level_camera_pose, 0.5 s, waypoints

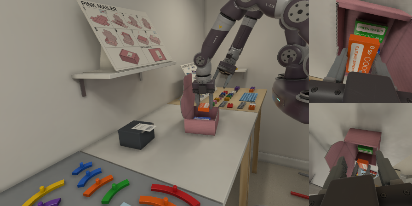R 348 205 1049, -54 77 -35, 83 42 -35, 60. L 216 268 854, 6 99 15, -92 0 39, 49. Base. Camera 1181, -2 27 96, 100 8 0
R587551512446577465583542465060 L554567463506599515408500539049 B500500500

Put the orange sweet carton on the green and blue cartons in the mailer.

L555584469506598516408500539046
